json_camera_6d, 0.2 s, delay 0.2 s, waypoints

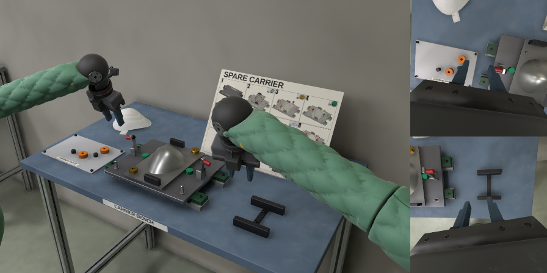R 88 91 985, 15 63 76, 93 16 -31, 37. L -295 -56 1313, 13 67 73, 84 32 -44, 43. Base. Camera 726, -1 -88 -48
{"right": {"position": [0.088, 0.091, 0.985], "rotation": [0.323, -0.761, 0.562, 0.935, 0.164, -0.314], "gripper": 0.037}, "left": {"position": [-0.295, -0.056, 1.313], "rotation": [0.530, -0.672, 0.518, 0.838, 0.319, -0.443], "gripper": 0.043}, "base": [0.000, 0.000, 0.000]}

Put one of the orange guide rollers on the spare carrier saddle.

{"right": {"position": [0.088, 0.091, 0.985], "rotation": [0.323, -0.761, 0.562, 0.935, 0.164, -0.314], "gripper": 0.037}, "left": {"position": [-0.323, -0.051, 1.333], "rotation": [0.258, -0.769, 0.585, 0.962, 0.149, -0.230], "gripper": 0.043}, "base": [0.000, 0.000, 0.000]}
